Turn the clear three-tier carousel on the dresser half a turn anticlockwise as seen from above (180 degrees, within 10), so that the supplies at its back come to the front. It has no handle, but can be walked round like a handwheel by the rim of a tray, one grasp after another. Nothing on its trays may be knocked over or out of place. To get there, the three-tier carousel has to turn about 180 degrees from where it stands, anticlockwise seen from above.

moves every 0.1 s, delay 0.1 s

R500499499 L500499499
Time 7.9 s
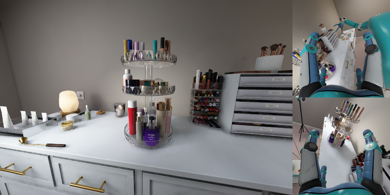C510 R611481311414526544551534579126t500427623i572500623m500572623r428500623e637509231 L451454272597518516522460411126t500573623i573500623m500427623r427500623e364507259

Ri502500499r498500499
Ri509500496r491500496
Ri512500494r488500494
Ri520500488r480500488
hold
Ri512500491r488500491
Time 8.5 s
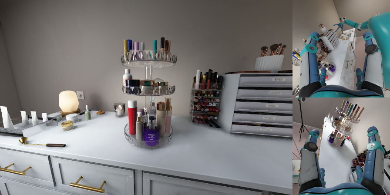C510 R611481311414526544551534579126t500427623i584500618m500572623r416500618e637509231 L451454272597518516522460411126t500573623i573500623m500427623r427500623e364507259

Ri506500495r494500495
hold
Rt500501500m500499500
R497498499t500509500m500491500
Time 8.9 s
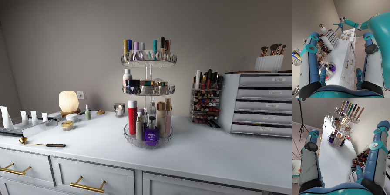C510 R611481311414526544551534579126t500427623i595500610m500572623r405500610e637509231 L451454272597518516522460411126t500573623i573500623m500427623r427500623e364507259

R492497499499502501500t500512500m500488500
R483495499498504502500t500511500m500489500
R473492498496506503500t500508499m500490499
R463490497494508505500t500506500m500490500
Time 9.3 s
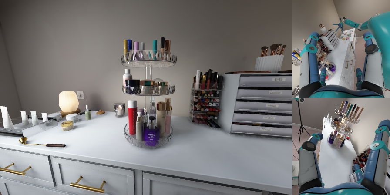C510 R607481311415526546553536577109t500438623i596500609m500561624r404500609e637510230 L451454272597518516522460411126t500573623i573500623m500427623r427500623e364507259

R454488497493510506500t500505500m500489500
R449488498493511506500t500506500m500488500
R447487498492512507500t500507500m500489500
R446487498491513508500t500508500m500489500
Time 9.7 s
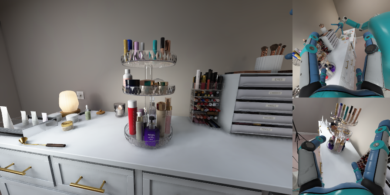C510 R589477311420525555560547565091t500445623i596500609m500549623r404500609e637512227 L451454272597518516522460411126t500573623i573500623m500427623r427500623e364507259

R446487498491513508500t500508500m500488500
R446487498491513508500t500508500m500488500e501479518
R447487499491513508500t500507500m500488500e495480529
R447488500490514509500t500510500m500487500e488482540
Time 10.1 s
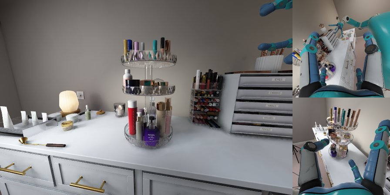C510 R566472310430525566565561546068t500455623i596500609m500536624r404500609e639505231 L451454272597518516522460411126t500573623i573500623m500427623r427500623e364507259

R449489500490514509500t500512500m500494500e478484549
R452489500490514509500t500512500m500494500
R454488501490515509500t500512500
R456490502489515509500t500502499m500493498
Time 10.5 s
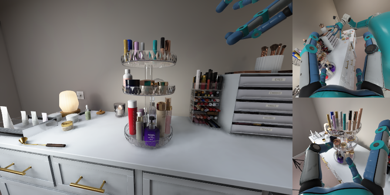C510 R544468311441527576563574523045t500468623i596500609m500526624r404500609e630497251 L451454272597518516522460411126t500573623i573500623m500427623r427500623e364507259

R457491502489514508500t500506497i498500502m500487495r502500502
R459492502490514508500t500503499i500500499m500497499r501500500
R462492502490514508500t500508499i499500501m500494498r501500501
R464493502490515508500t500510497i497500503m500491496r503500503
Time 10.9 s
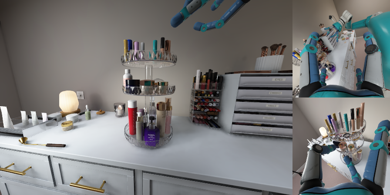C510 R526465312455533583556583498029t500475621i595500609m500517621r405500610e610489271 L451454272597518516522460411126t500573623i573500623m500427623r427500623e364507259

R465494502490514508500t500498501i502500498m500504501r498500498e455470521
R468495503490514508500t500496502m500509503e463464513
R471495504490514508500m500511504e468459508
R473496505490514508500e470463505
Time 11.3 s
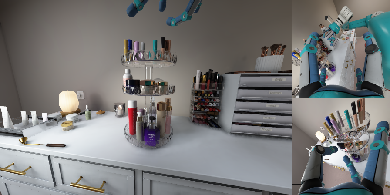C510 R512463314468541586543587475027t500478622i595500610m500518621r406500610e591476281 L451454272597518516522460411126t500573623i573500623m500427623r427500623e364507259

R474496505490514508500e471465502
R476497505490514507500e472466499
R479497506490514507500e474469497
R481498507490514508500e476471495
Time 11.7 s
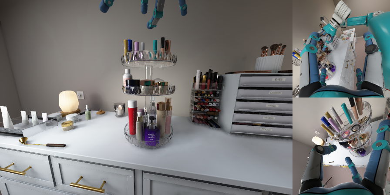C510 R501462316482550584525585454035t500476623i596500608m500524623r404500609e578460282 L451454272597518516522460411126t500573623i573500623m500427623r427500623e364507259

R483499507490514508500e477478495
R486499507490514508500e478482495
R487499508490513508500e478488496
R490500508490513508500
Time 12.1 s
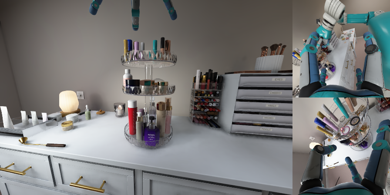C510 R495462320492561579504579439035t500476623i596500608m500524623r404500609e567450280 L451454272597518516522460411126t500573623i573500623m500427623r427500623e364507259

R492501508490514508500e480496497
R494502509491513507500e485491495
R496502510493510505500
R499502510496506503500
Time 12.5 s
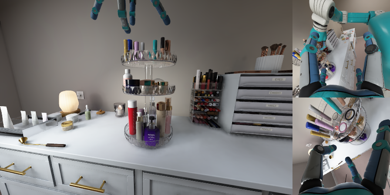C510 R491463323500572570482569430035t500476623i596500608m500524623r404500609e559447278 L451454272597518516522460411126t500573623i573500623m500427623r427500623e364507259

R501503510
R502502507
hold
hold
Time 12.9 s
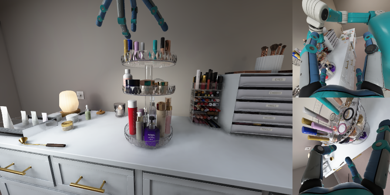C510 R491464328501574567476565428035t500476623i596500608m500524623r404500609e557447278 L451454272597518516522460411126t500573623i573500623m500427623r427500623e364507259

hold
hold
hold
R500497499
hold
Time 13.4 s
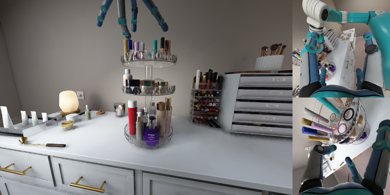C510 R491464328501574567476566428035t500476623i596500608m500524623r404500609e557447278 L451454272597518516522460411126t500573623i573500623m500427623r427500623e364507259

hold
hold
R500499500
R502501506
R504504513
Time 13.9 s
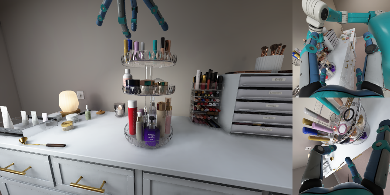C510 R491464328501574567476566428035t500476623i596500608m500524623r404500609e557447278 L451454272597518516522460411126t500573623i573500623m500427623r427500623e364507259

R507510522500500501500
R508515526
R507518521
R503518511
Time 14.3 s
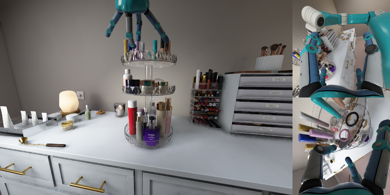C510 R494469338501574567476565428035t500476623i596500608m500524623r404500609e558450279 L451454272597518516522460411126t500573623i573500623m500427623r427500623e364507259

R501513504
R500507500
hold
hold
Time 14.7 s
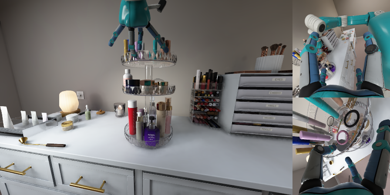C510 R495475340501574567476565428035t500476623i596500608m500524623r404500609e559454280 L451454272597518516522460411126t500573623i573500623m500427623r427500623e364507259

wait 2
R500500499t500505500m500495500
hold
R500501499t500505500m500495500
R500501499t500505500m500495500
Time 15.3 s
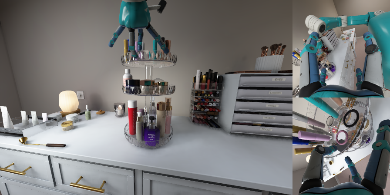C510 R495475340501574567476565428029t500479623i596500608m500521623r404500609e560454281 L451454272597518516522460411126t500573623i573500623m500427623r427500623e364507259

R500501499t500505500m500495500
R500501499t500505500m500495500
R500501499t500505500m500495500
R500501499t500505500m500495500
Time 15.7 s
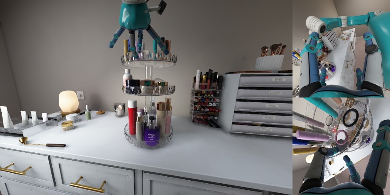C510 R495476340501574567476565428018t500485623i596500608m500516623r404500609e560455281 L451454272597518516522460411126t500573623i573500623m500427623r427500623e364507259

Rt500500499m500495500
R501500498500499500500t500502499m500498499
R503499497500498500500t500507497i498500502m500493496r502500501
R505498497500496499500t500512494i495500504m500487491r505500504
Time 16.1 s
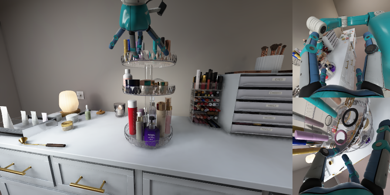C510 R495477340500574567476565428012t500486623i596500608m500511623r404500609e560455281 L451454272597518516522460411126t500573623i573500623m500427623r427500623e364507259

R508499497500494498500t500515492m500484489r505500504
R511499496500492498500i495500504m500487492r505500504
R515498496500488497500i495500504r505500504
R519498496500485496500i495500504r506500504
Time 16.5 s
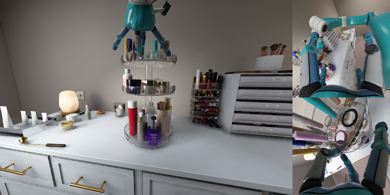C510 R498477339496574567484566426004t500488623i592500612m500506619r409500612e566456281 L451454272597518516522460411126t500573623i573500623m500427623r427500623e364507259

R524498498500484495500i494500504r506500504
R525498500500482495500i494500504r506500504
R525498502501482495500i494500504r506500503
R525498504502482495500i494500503r506500503
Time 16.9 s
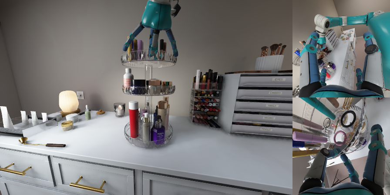C510 R507477338485575564506565424004t500489623i586500617m500506620r415500617e579458281 L451454272597518516522460411126t500573623i573500623m500427623r427500623e364507259

R525498506502481494500i495500503r506500503
R524498508503481495500
R523499511503481495500i496500502r503500502
R522499512503482495500i497500501r503500502
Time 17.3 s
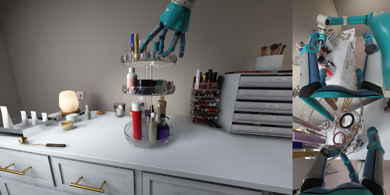C510 R518477341474576560531565431004t500489623i580500620m500506620r422500620e592461279 L451454272597518516522460411126t500573623i573500623m500427623r427500623e364507259

R520499515504482496500
R519499516504481496500i498500501
R518499518505481496500
R516499520505482497500
